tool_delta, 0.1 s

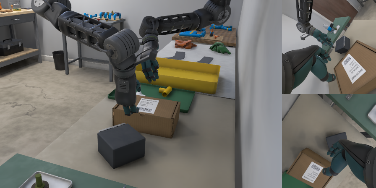R -2 351 754, 24 56 79, -17 83 -54, 50, tips 15 14 124, 23 80 125, 6 79 125, -10 40 66. L 63 332 921, 37 88 -29, 33 17 93, 51, tips 15 -14 125, 24 -80 126, 6 -79 125, -10 -40 66. Base. Camera 1330, 2 40 91, 100 -4 0

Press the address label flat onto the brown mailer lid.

done
